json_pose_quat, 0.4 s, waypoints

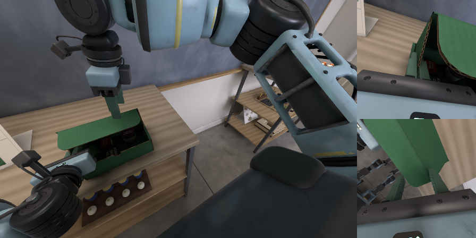R 506 -28 228, 9 11 -99, 94 -33 5, 55. L 540 138 99, 95 1 -30, 2 -100 2, 2. Base. Camera 187 -41 430, 64 -37 -68, -50 -87 0
{"right": {"position": [0.506, -0.028, 0.228], "rotation": [0.017, -0.811, -0.580, -0.066], "gripper": 0.055}, "left": {"position": [0.540, 0.138, 0.099], "rotation": [0.004, 0.806, 0.016, 0.592], "gripper": 0.002}, "base": [0.000, 0.000, 0.000]}

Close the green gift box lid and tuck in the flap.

{"right": {"position": [0.515, 0.008, 0.212], "rotation": [0.019, -0.728, -0.685, 0.006]}, "left": {"rotation": [0.003, 0.804, 0.017, 0.594], "gripper": 0.000}}
